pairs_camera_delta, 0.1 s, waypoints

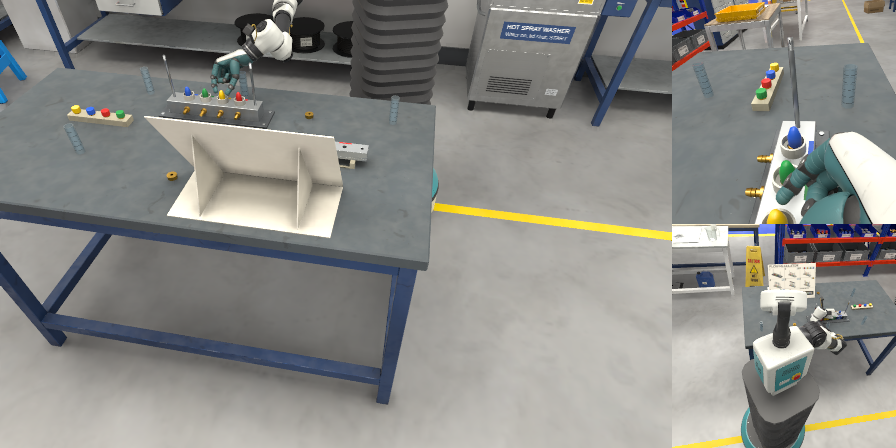R -355 -418 1422, -24 97 8, -95 -25 19, 13, tips 15 27 124, 15 66 126, 7 43 69, -10 40 64, -22 40 56. Base. Camera 1663, 1 -70 -71

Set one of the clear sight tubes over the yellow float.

position x=+0 y=-8 z=-9 rotation rx=+0.0 ry=+0.0 rz=+0.0 grip=+1 thumb thumb_x=+0 thumb_y=+0 thumb_z=+0 index index_x=+0 index_y=+0 index_z=+0 middle middle_x=+0 middle_y=+0 middle_z=+0 ring ring_x=+0 ring_y=+0 ring_z=+1 little little_x=+0 little_y=+0 little_z=+1 | base forward=+0 left=+0 turn_left=+0.0
